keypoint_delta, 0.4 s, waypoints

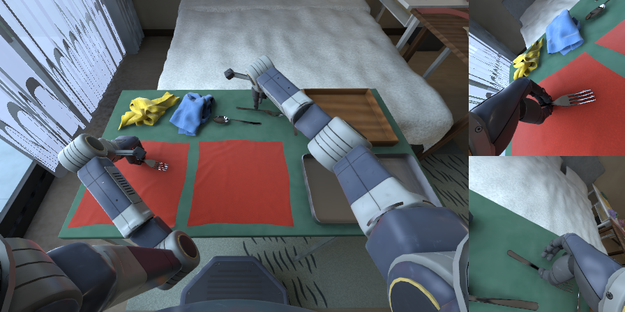R 90 569 633, 1 100 -3, 24 3 97, 22, tips 15 28 124, 24 65 126, 6 65 125, -10 40 66, -21 39 60. L -313 584 373, 0 100 0, 1 0 -100, 0, tips 15 -43 123, 23 -51 125, 6 -52 124, -10 -43 57, -22 -42 51. Base. Head 0 57. Camera 1402, 0 83 56, 100 0 0

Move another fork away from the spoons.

R500500500498500495501500504t500500500i500500500m500500500r500500500l500499500 L500500500500500481500500519t500513502i500487501m500488502r500502506l501503508 B500500500
